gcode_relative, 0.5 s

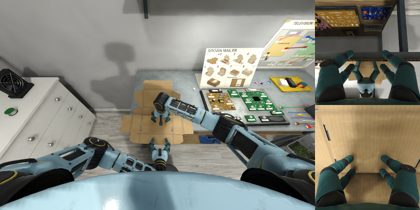R 444 -22 18, 4 0 -100, 2 100 0, 60, tips 19 -38 131, 19 37 131, -19 38 131, -19 -38 131. L 292 -14 3, 87 -1 -50, 2 100 1, 61, tips 19 39 131, 19 -39 131, -19 -39 131, -19 39 131. Base. Head 0 56. Camera 122 0 668, 56 0 -83, 0 -100 0

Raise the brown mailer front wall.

T1 G91 G1 X0.0 Y0.0 Z0.0 A0.0 B0.0 C0.0 S60.1
T1 M100 (index) 0.0 0.9 0.8
T2 G91 G1 X7.4 Y-0.4 Z31.1 A0.0 B0.0 C0.0 S61.8
